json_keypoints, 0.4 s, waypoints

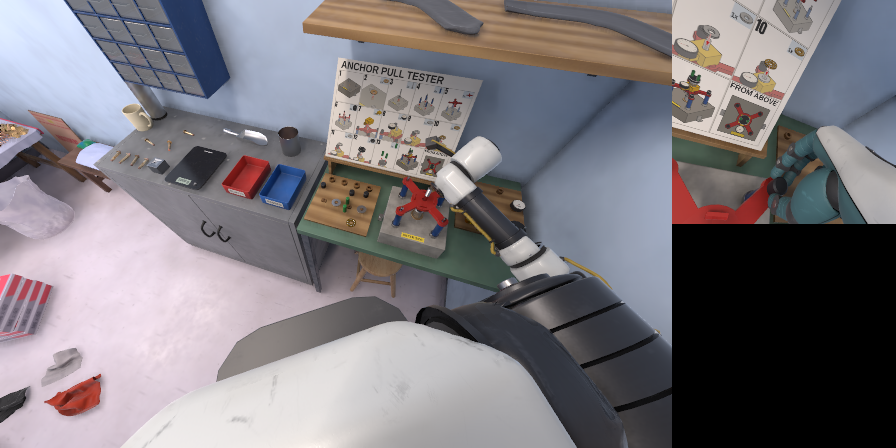R 399 -491 992, 3 2 -100, 56 -83 0, 13, tips 14 31 125, 24 59 126, 6 60 125, -10 41 60, -22 40 55. Base. Camera 55 -26 1537, 50 -15 -85, -30 -95 0
{"arm": {"points": [395.1, -492.8, 1112.0, 389.7, -476.8, 992.1, 408.4, -504.5, 992.2], "thumb": [14.1, 30.8, 124.8], "index": [23.9, 58.9, 126.1], "middle": [6.2, 59.5, 125.4], "ring": [-10.2, 41.3, 60.5], "little": [-21.8, 39.9, 54.9]}, "base": [0.0, 0.0, 0.000]}

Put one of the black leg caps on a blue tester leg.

{"arm": {"points": [395.1, -492.8, 1112.1, 384.2, -468.8, 992.1, 413.7, -512.3, 992.3], "thumb": [14.9, 22.2, 124.9], "index": [23.7, 71.0, 126.2], "middle": [6.2, 69.7, 125.5], "ring": [-10.2, 41.3, 62.0], "little": [-21.3, 39.4, 56.4]}, "base": [0.0, 0.1, 0.000]}
